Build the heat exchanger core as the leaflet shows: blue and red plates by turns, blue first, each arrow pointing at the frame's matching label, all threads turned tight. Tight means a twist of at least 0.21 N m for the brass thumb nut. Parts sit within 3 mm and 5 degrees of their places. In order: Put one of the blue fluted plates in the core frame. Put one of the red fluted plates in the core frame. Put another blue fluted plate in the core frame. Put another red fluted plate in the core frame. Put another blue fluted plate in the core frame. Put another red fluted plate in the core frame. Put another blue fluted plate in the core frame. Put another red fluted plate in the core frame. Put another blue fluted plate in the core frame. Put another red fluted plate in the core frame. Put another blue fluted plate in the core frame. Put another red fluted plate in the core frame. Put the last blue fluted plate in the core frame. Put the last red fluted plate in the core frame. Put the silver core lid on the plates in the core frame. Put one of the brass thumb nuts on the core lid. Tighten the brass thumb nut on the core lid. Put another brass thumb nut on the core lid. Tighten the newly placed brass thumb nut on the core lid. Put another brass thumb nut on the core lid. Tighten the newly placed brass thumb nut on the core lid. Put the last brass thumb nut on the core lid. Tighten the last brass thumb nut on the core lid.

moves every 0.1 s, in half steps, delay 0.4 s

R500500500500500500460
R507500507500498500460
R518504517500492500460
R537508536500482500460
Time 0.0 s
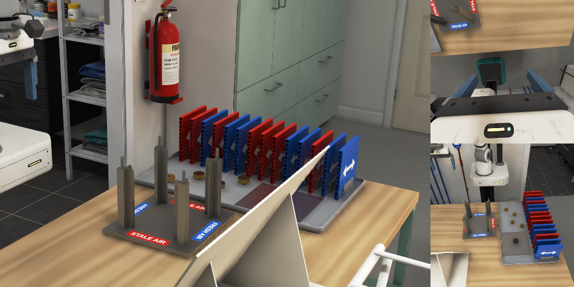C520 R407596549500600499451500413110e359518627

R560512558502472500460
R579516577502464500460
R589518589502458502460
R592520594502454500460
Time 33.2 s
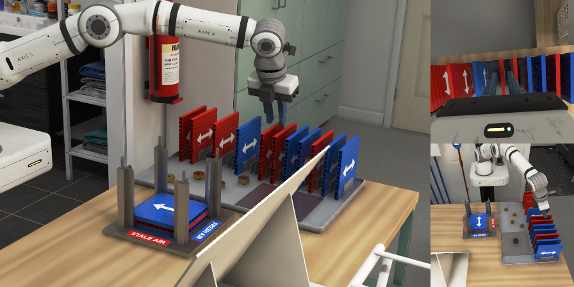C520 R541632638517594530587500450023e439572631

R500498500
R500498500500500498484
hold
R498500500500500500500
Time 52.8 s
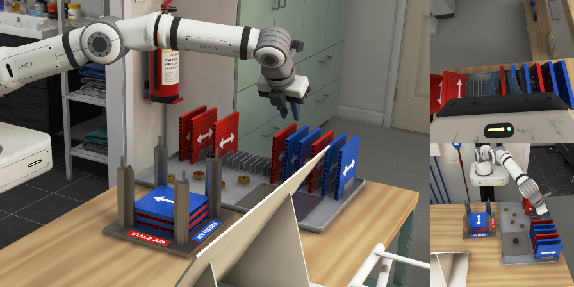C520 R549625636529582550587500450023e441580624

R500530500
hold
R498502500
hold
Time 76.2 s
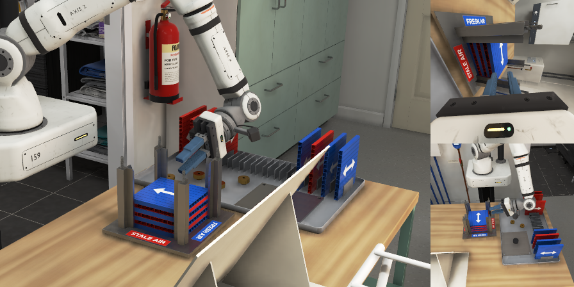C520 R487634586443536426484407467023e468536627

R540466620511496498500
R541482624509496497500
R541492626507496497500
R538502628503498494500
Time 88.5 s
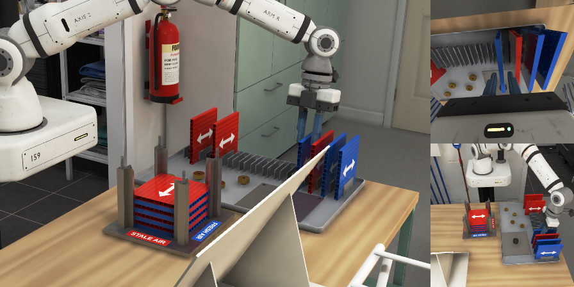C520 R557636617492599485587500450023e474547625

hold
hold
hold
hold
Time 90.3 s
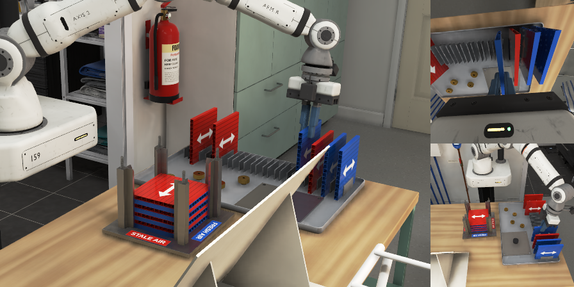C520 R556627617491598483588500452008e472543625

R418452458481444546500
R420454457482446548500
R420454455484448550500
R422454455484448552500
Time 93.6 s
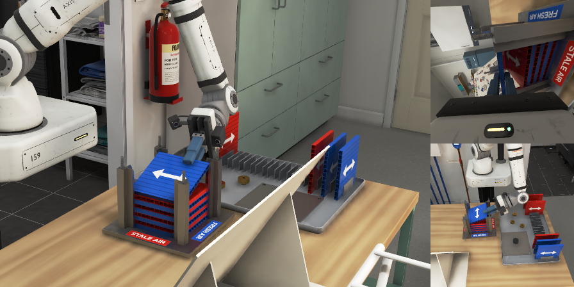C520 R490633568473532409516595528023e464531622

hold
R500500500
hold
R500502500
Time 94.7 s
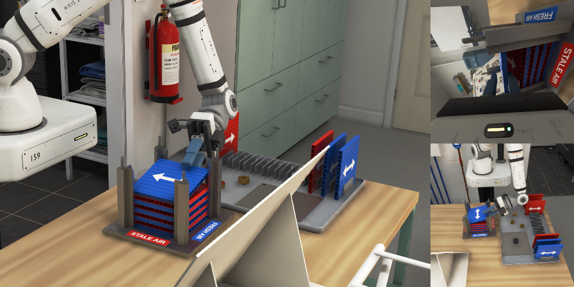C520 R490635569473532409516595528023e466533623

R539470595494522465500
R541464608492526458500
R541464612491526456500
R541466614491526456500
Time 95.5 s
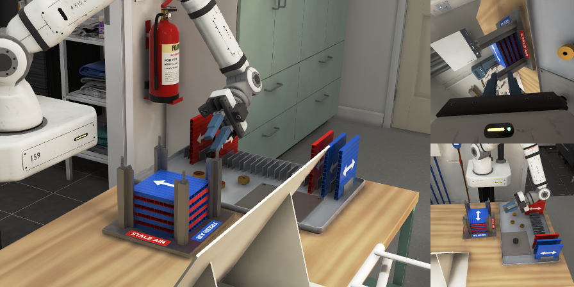C520 R504628602467537413553583515023e465535642

R519478624492524464500
R515482624492522464500
R513490624492522464500
R508502625492524462500
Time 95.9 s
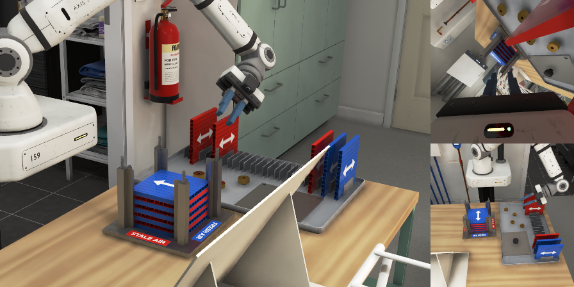C520 R510621627463543417577564500023e464537653

R507520623492526462500
R501548609490526462500
R496576590485526465500
R490602563484526471500
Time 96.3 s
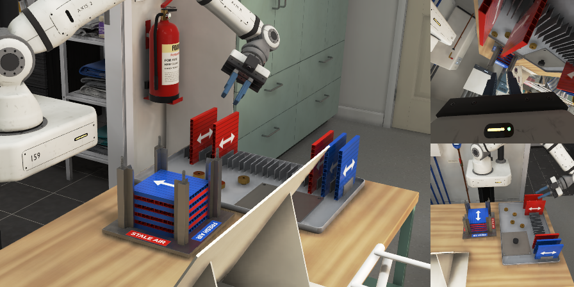C520 R513618656462549422590539481023e463545664

R486616538485524477500
R484610514487520482500
R482592499488516486500
R483560491493510491500
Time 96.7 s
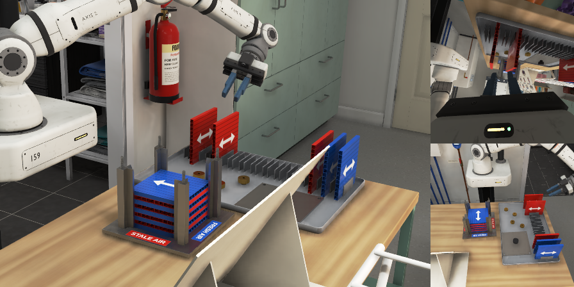C520 R512629675461552424592516464023e465561675

R486534488
R493512491500502498500
hold
hold
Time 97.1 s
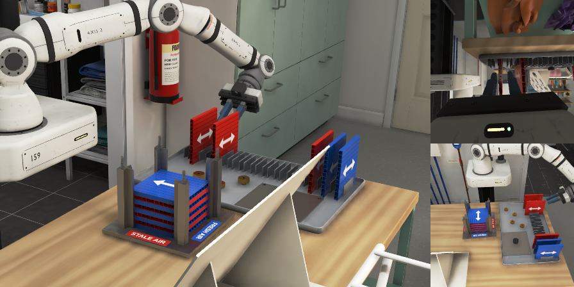C520 R508651677457550425587501450023e467575677

hold
R493506491
R487514482498498498500
R480516471
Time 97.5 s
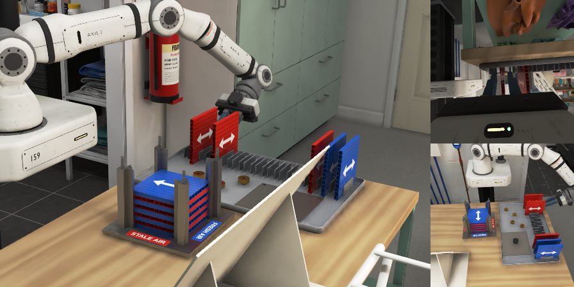C520 R508653676456550425586500450023e467574677

R477510464
R477504464
R483500469
R490498484
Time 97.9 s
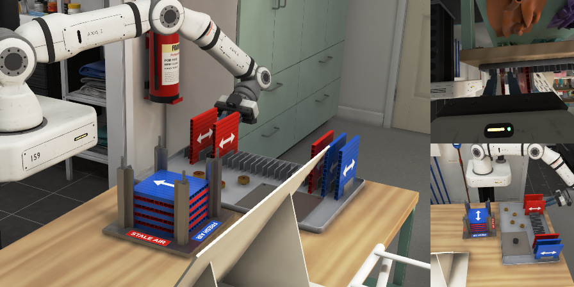C520 R505655673458550424587499450023e467571676

R497500495
hold
R500500500500500500484
hold
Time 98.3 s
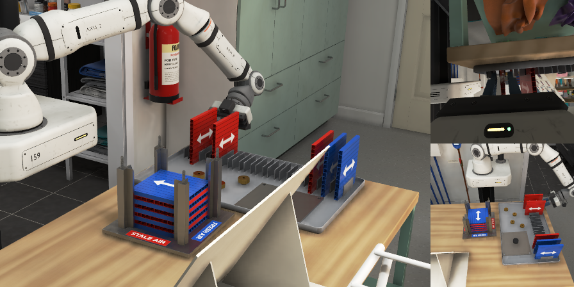C520 R502656667458550424587499450023e467566674

hold
hold
hold
hold
R498498500500500500497
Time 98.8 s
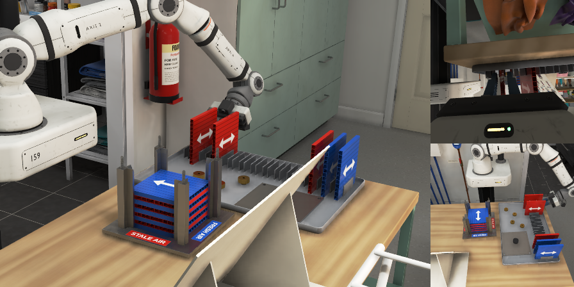C520 R502656667458550425587499450009e467566674

hold
R500500500
hold
R500500500
R500496500
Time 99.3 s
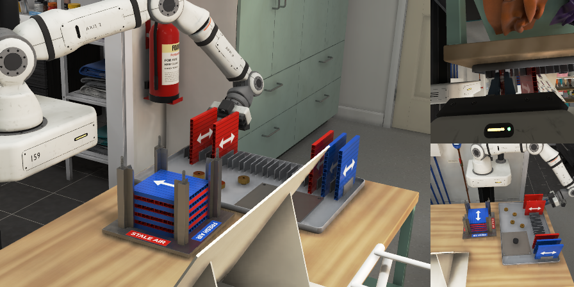C520 R502656666458550425587499450008e467565674

R500486500
R500470500
R499444496502500502500
R498422488503498507500
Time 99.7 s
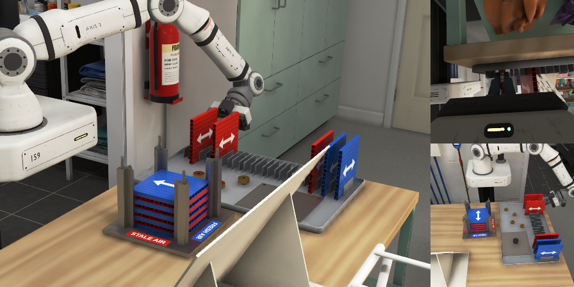C520 R502656667458550425587499450008e467566674

R495406465510496514500
R491400440516496525500
R487404419521494534500
R482412408524492538500
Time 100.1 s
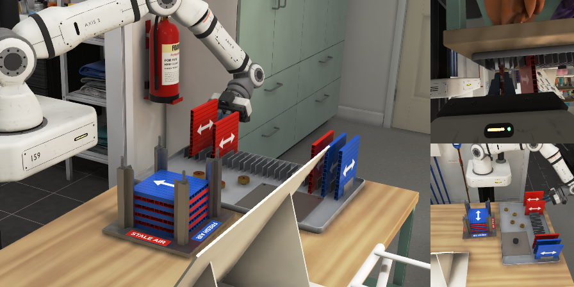C520 R502645666457550425587501451008e465557672

R477424401526492543500
R475434393527492547500
R474446386529492549500
R472454384530490551500
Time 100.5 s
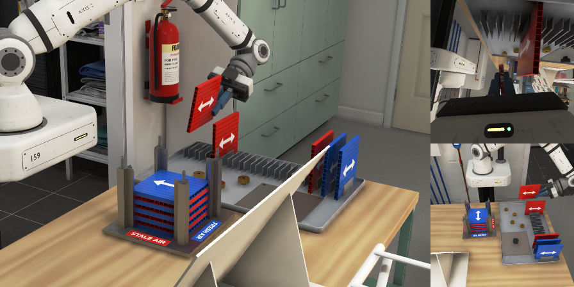C520 R499626650450551430586526457008e462540660

R468462382532490552500
R469470380535492550500
R469476378537492548500
R469482378539492547500
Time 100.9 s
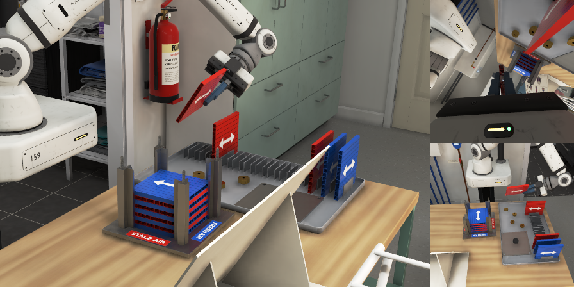C520 R493613624436544437571566474008e461530645

R469488378541492545500
R469494380541492545500
R473498390538494541500
R476502407533496534500
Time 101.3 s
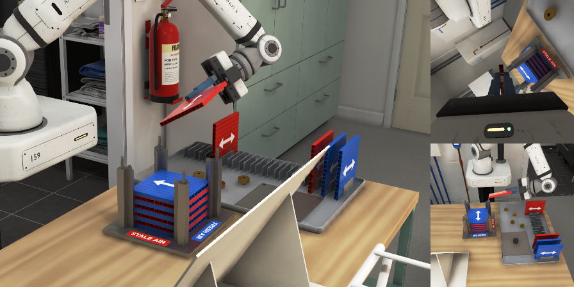C520 R486608599425536444544590499008e460526629

R484506437523496522500
R490508462514496512500
R496506485
hold
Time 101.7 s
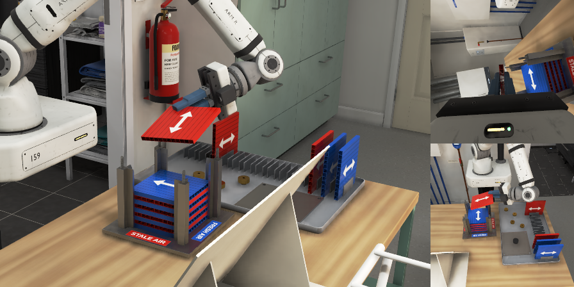C520 R481608579419530450521595523008e461527615

hold
hold
R491506505
R484514510498500500500
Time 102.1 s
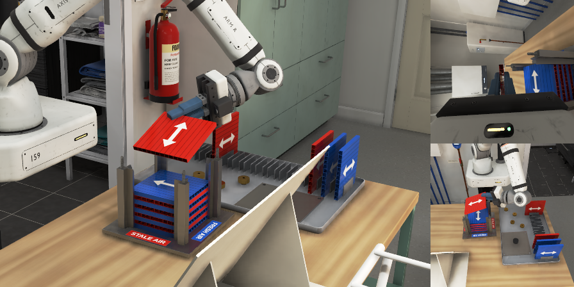C520 R480609574418528450515594529008e462528612

R487526508
R493538505
R498548502
R500552502
R498554500
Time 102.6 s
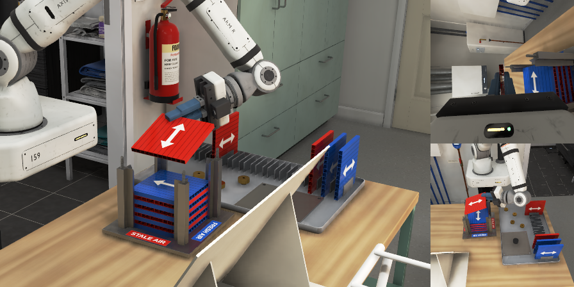C520 R478612576418528450515595528008e462529613

R498556498
R498546498
R498532500500500500515
R498516500
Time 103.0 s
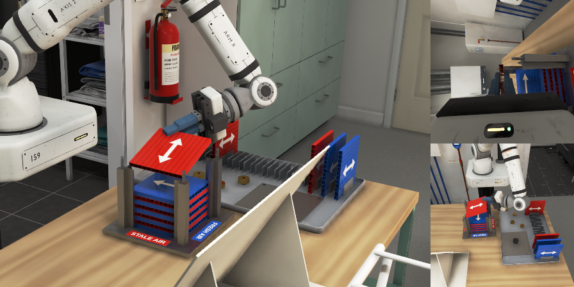C520 R478621576418528450515595528008e467535613

hold
hold
hold
hold
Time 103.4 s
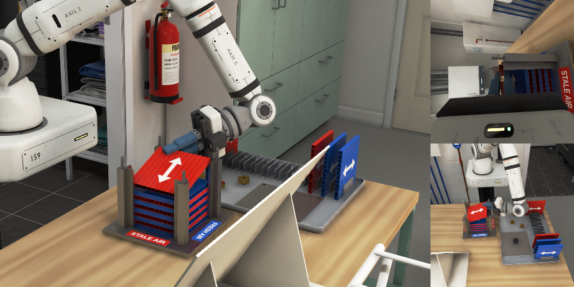C520 R477630575418528450515595528016e470540612

R502512502
R505524505
R518522515
R532510525500502498500
R546498532499504492500
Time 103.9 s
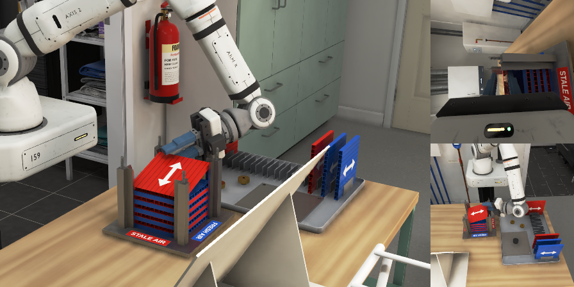C520 R477630575418528450515595528023e470541612

R555494533497506483500
R577488537493514467500
R597486542491522452500
R608482546493528444500
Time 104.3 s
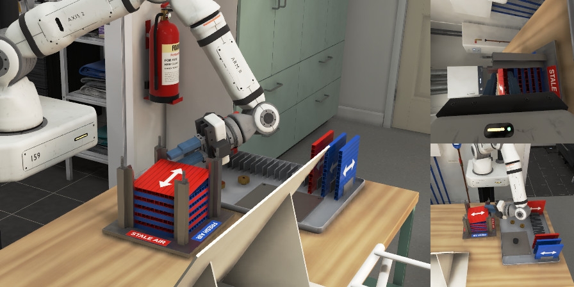C520 R482634579418529451516595528023e473545614

R612484546493532440500
R616482545493536440500
R616484545495536441500
R618484545497538443500
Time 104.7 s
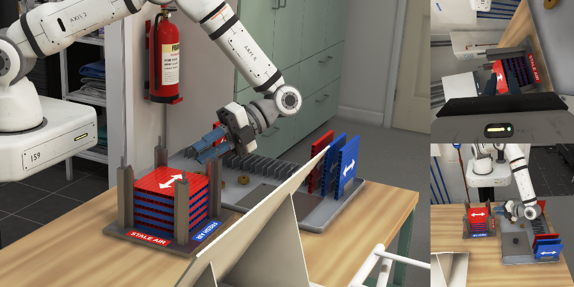C520 R502631589424551460548586519023e473545617

R620482546499540443500
R621482544503542444500
R623484542505542444500
R625488540505544446500
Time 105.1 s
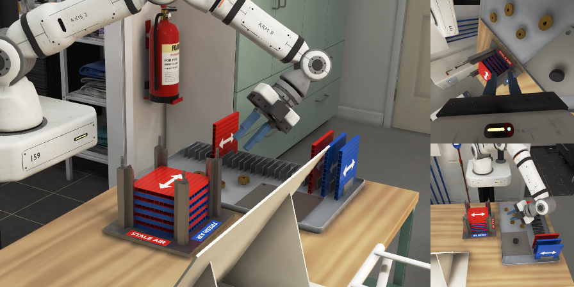C520 R523628597440575473578563502023e474546618

R625492540506544448500
R616498535510540453500
R601504528508534461500
R568514517506524473500
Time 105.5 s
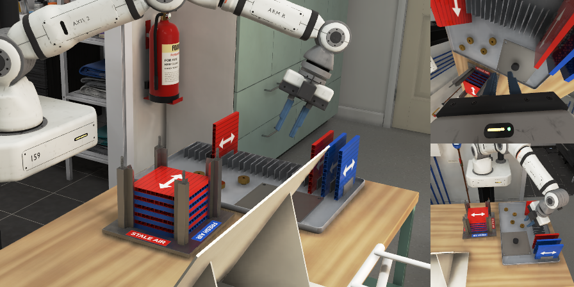C520 R551623607472595490593525473023e476552618

R539522510505512485500
R514516502
R504506501500502498500
hold
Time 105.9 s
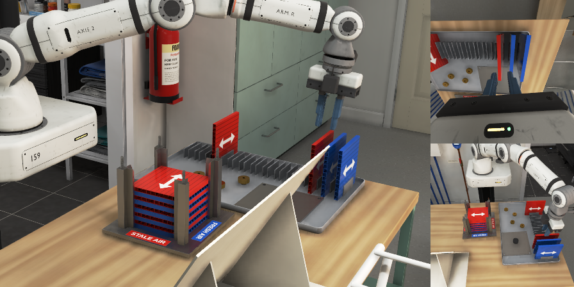C520 R570623613495600499588504453023e480563618

hold
R500510500
R500522500500502498500
R500536500
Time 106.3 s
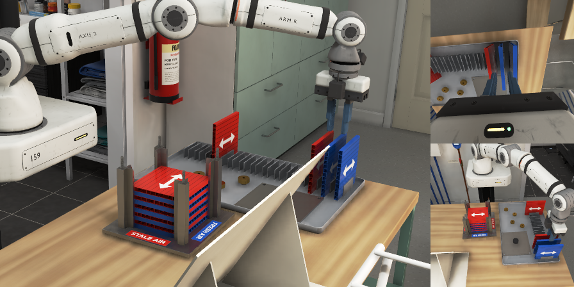C520 R573626614500600500587500450023e480564618

R500540500
R500538500
R500528500
R500514500
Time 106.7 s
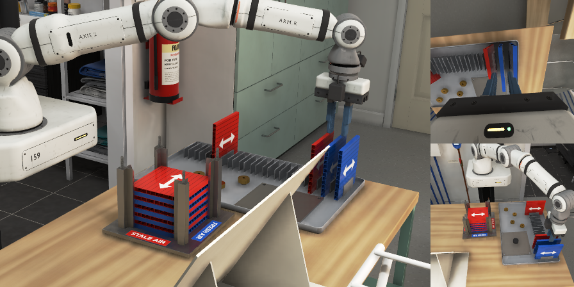C520 R573629614500600500586500450023e480564618

hold
hold
R500498500500500500484
hold
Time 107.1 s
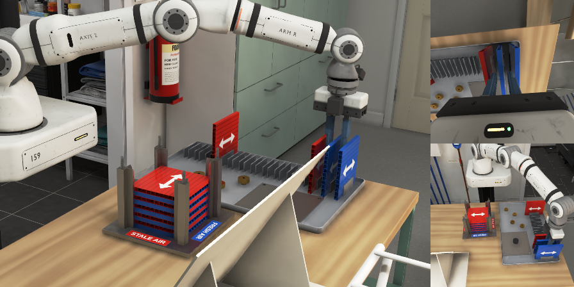C520 R573636614500600500586500450023e481566618

hold
hold
hold
hold
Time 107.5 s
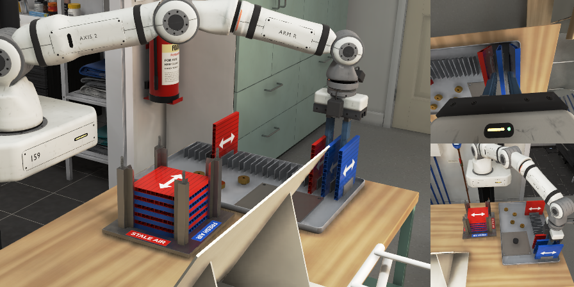C520 R573636614500600500586500450012e481566618

R500500500500500500497
hold
hold
hold
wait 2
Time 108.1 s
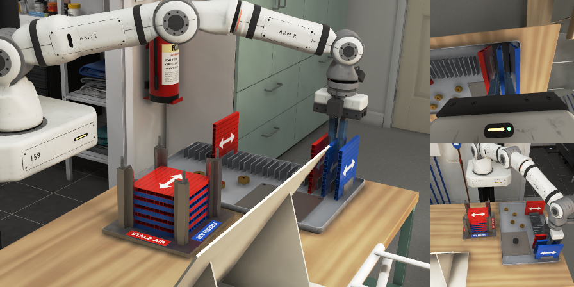C520 R573636614500600500586500450008e481566618

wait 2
R498484502
R498466500
R492440489498504502500
R478426472491512505500
R450424443481528507500
R426432419470540509500
R407438408462548510500
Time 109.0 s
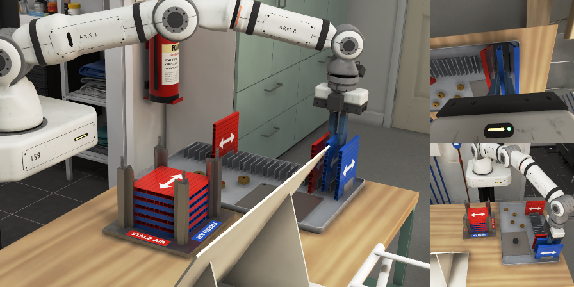C520 R573630613500600500586500449008e480563618

R398440413458552508500
R390440426457554503500
R381440436456556499500
R375444446452556494500
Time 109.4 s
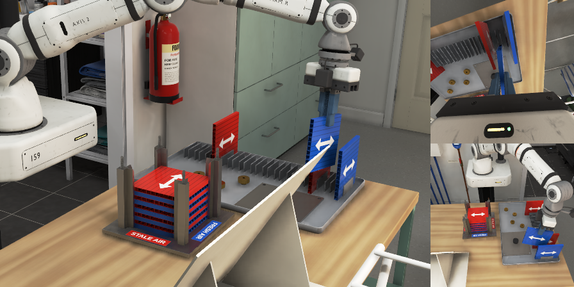C520 R559616598492598482570493429008e473544616

R374452453451556490500
R369462459451554488500
R365474460452552484500
R362488462454550481500
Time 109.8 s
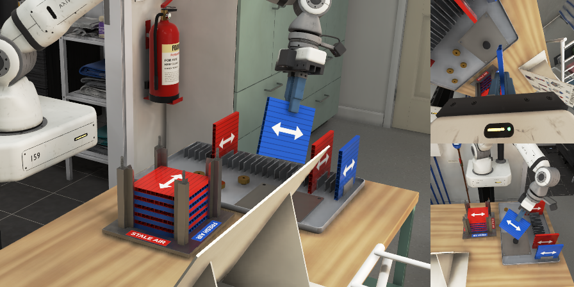C520 R536604584481589458538468413008e459524617

R366498466455548479500
R377508470459542479500
R395514475464534482500
R426516482476524488500
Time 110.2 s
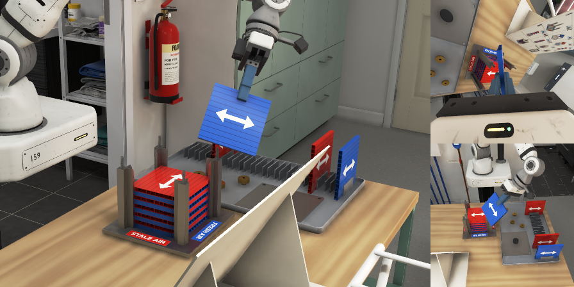C520 R505599575471573438496435425008e444510618

R457514489487514494500
R482510497494508497500
hold
hold
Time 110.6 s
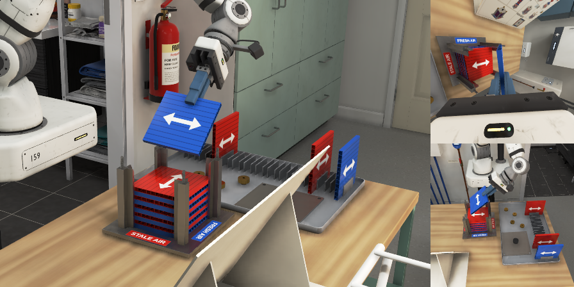C520 R487601570465563431474422443008e436505618

hold
R501514496
R499526492498498500500
R498540489
R497548491
